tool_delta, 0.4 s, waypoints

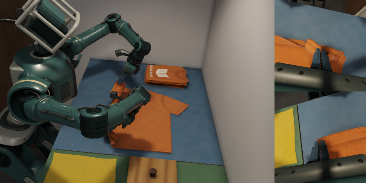R -51 844 1091, -57 82 2, 5 1 100, 4. L -24 781 1391, -45 89 5, 12 0 99, 4. Base. Camera 1708, 4 51 86, 100 -8 0

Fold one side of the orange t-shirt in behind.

R495500498500506500502 L484500495496505506497 B500500500
